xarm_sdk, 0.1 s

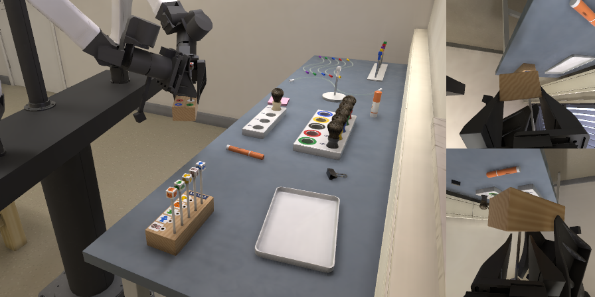R 437 7 939, 60 70 -38, -75 66 3, 30. L 416 36 908, 22 -74 -63, 96 27 1, 60. Camera 754 -863 1246, -22 86 -46, 97 25 0
right.set_servo_cartesian([437.5, 6.6, 938.9, 176.2, 67.3, -134.6])
right.set_gripper_position(336)
left.set_servo_cartesian([415.9, 36.0, 907.6, 179.5, 50.8, 105.5])
left.set_gripper_position(677)

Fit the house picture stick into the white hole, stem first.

right.set_servo_cartesian([434.6, 7.1, 941.2, 176.9, 67.6, -132.8])
left.set_gripper_position(564)
